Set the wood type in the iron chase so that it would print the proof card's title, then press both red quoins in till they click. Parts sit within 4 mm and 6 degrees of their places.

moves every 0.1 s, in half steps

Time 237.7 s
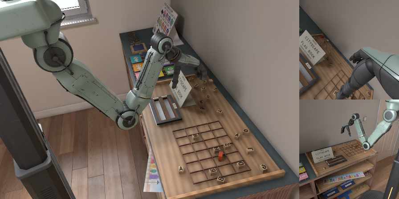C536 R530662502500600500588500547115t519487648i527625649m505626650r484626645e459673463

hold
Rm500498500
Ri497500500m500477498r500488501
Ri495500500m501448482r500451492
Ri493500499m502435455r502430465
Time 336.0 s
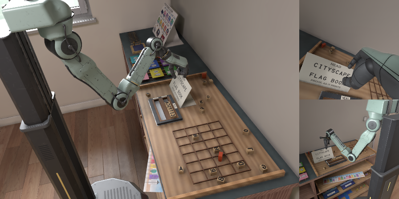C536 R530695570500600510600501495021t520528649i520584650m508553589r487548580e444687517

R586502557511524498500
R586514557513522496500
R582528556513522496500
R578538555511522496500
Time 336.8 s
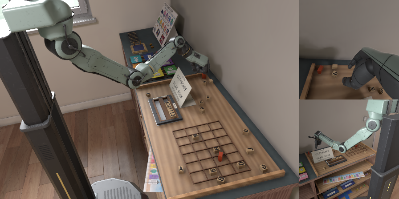C536 R563708594507597522594501466021t520528649i520584650m508553589r487548580e463668534

R532564530505508495500
R522562524
R513558518502502498500
R504536511
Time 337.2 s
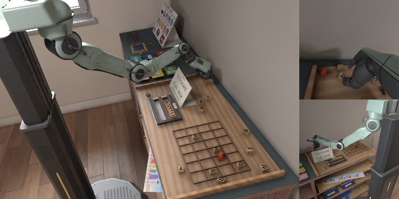C536 R568721600509597524592500462021t520528649i520584650m508553589r487548580e468662539

hold
R498504500
hold
Ri500499500
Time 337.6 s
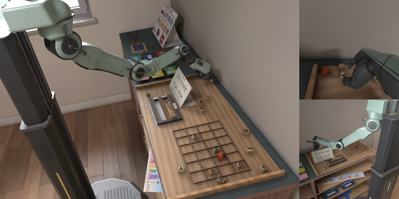C536 R568723600510597524592500462021t520528649i520584650m508553589r487548580e468662539

R502512502500498500500t499504500i500496500
R503524505500496500500i500495500
R505528505i500497499
R505526505t500499500i500499500
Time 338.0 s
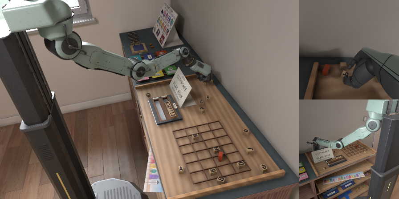C536 R569727601509597524593500464016t519532649i520580650m508553589r487548580e469660540

R501520504t500501500i500499500
R499512504t501505499i501495499m500500498r500501499
Rt500501500i500500501m500499500r500501500
R500500500t500501500i500499500
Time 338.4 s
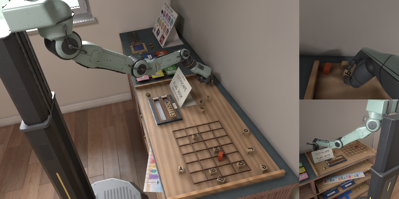C536 R569730602509597524593500463013t520534648i521579650m508552589r487549579e470658541

Rt500498501i500502501m500500501r500500501
Rt500499500
Rt500501500i500499500
Rt500505500i500495500
Ri500494500
Rt500505500i500495500
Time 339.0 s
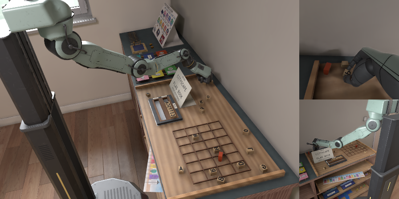C536 R569731602509597524593500463008t520537649i521575650m508552589r487549580e470658541

Rt500505500i501494500
Rt500501500i500498500
Rt500504498i501494498m500500499r500500499
Rt500509497i501491497m500500496r500500496
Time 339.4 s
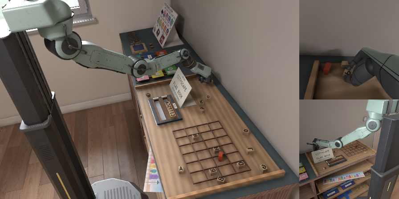C536 R569731602509597524593500463006t519537649i521573650m508553589r487549580e470658541

Rt501512496i502489496
Rm500500496r500500496
Rm500500496r500500497
Rm500500496r500500497
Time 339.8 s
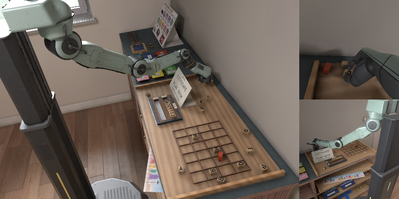C536 R569731602509597524593500463005t519539648i522573650m508553583r487549574e470658541

Ri501489497m500500496r500500497
Rm500500496r500501497
R500496500
R500488500m500500497r500501497
